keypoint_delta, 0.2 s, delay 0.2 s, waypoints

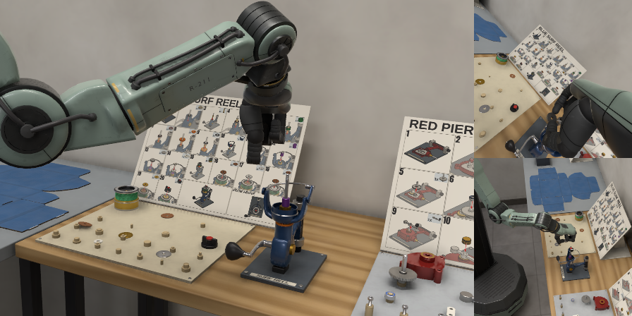R 45 235 891, 3 100 4, 13 -4 99, 8, tips 22 36 129, 24 74 130, 8 53 78, -13 50 69. Base. Camera 440, 1 25 97, 100 -5 0

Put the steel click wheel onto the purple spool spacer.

R562489492488500504491501487t500504498i501497499m500500501r500500500 B500500500
